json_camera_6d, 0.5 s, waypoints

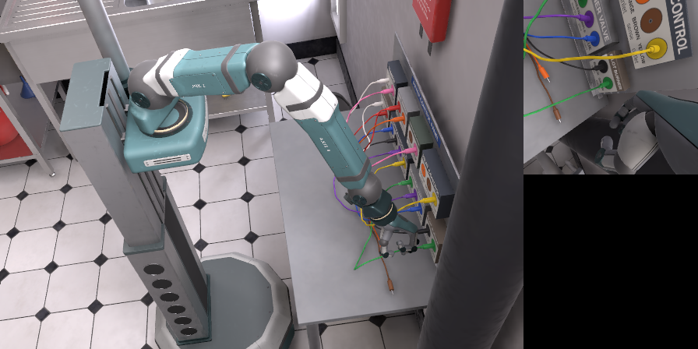R 334 204 1306, 1 93 37, 95 -12 28, 9, tips 18 30 107, 18 64 108, 7 44 74. Camera 1359, -13 -63 -76
{"arm": {"position": [0.334, 0.204, 1.306], "rotation": [-0.306, -0.352, 0.885, 0.952, -0.118, 0.282], "gripper": 0.009, "thumb": [0.018, 0.030, 0.107], "index": [0.018, 0.064, 0.108], "middle": [0.007, 0.044, 0.074]}}

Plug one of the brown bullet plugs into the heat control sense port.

{"arm": {"position": [0.351, 0.304, 1.421], "rotation": [0.091, -0.515, 0.852, 0.990, -0.044, -0.133], "gripper": 0.009, "thumb": [0.017, 0.030, 0.107], "index": [0.018, 0.064, 0.108], "middle": [0.007, 0.044, 0.074]}}
